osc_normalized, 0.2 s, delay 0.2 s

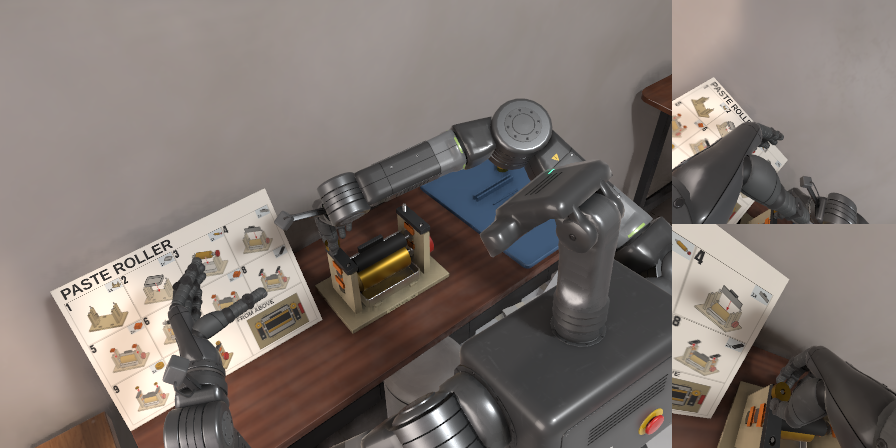R 507 128 164, 0 0 -100, 97 -24 0, 21, tips 16 28 124, 21 63 126, 4 65 125, -13 58 122, -28 60 109. L 355 367 360, 47 -88 6, -88 -47 -3, 96, tips 15 12 123, 21 -106 124, 4 -106 125, -13 -107 122, -28 -104 102. Base. Camera -253 456 1002, 66 -30 -69, -51 -85 -11

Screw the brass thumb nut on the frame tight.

[-0.011, 0.001, 0.001, 0.012, 0.005, 0.061, 0.56, 0.000, -0.056, 0.013, 0.005, 0.038, 0.012, -0.005, 0.028, 0.008, 0.000, 0.007, 0.000, 0.000, 0.007, 0.000, 0.000, 0.000, 0.000, 0.000, 0.000, 0.000, -1.00, 0.000, 0.000, 0.000, 0.000, 0.000, 0.000, 0.000, 0.000, 0.000, 0.000, 0.000, 0.000, 0.000, 0.000, 0.000, 0.000, 0.000, 0.000]
